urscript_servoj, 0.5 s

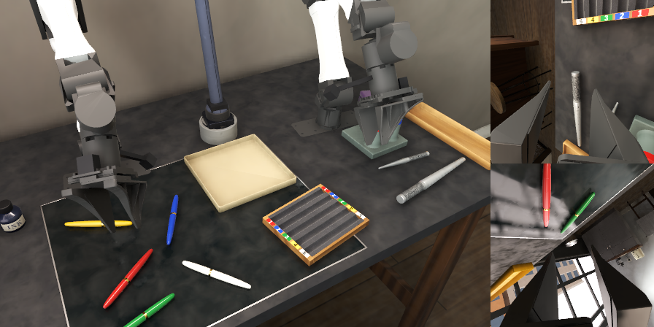R joints 6 -29 138 25 100 32, 351 -277 114, 72 -10 -69, 39 88 28, 46. L joints 5 -35 135 44 94 93, 323 244 138, 59 1 -81, -81 3 -59, 53. Camera 876 -250 645, -72 27 -64, 35 94 -1
servoj([0.0978, -0.5117, 2.4113, 0.4442, 1.7410, 0.5588]) # right
rq_move(99) # right
servoj([0.0863, -0.6095, 2.3586, 0.7671, 1.6355, 1.6147]) # left
rq_move(75) # left

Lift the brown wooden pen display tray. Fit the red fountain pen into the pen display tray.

servoj([0.3141, -0.1881, 2.3029, 0.6063, 2.0924, 0.9524]) # right
rq_move(146) # right
servoj([0.5052, -0.3489, 2.2932, 0.6536, 1.9717, 1.2702]) # left
rq_move(116) # left
